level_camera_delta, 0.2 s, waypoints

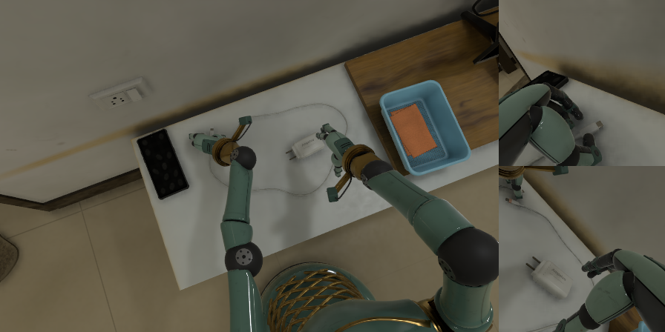R 174 819 210, 0 100 0, -36 0 93, 81, tips 13 -10 103, 18 89 104, 3 90 105. L -112 918 284, 3 88 47, 100 0 -6, 12, tips 14 -22 91, 15 -57 92, 5 -37 63. Camera 917, -1 98 22, 100 1 0

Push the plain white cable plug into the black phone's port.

R500500500 L503502499500500500501t500500500i499500499m500500500
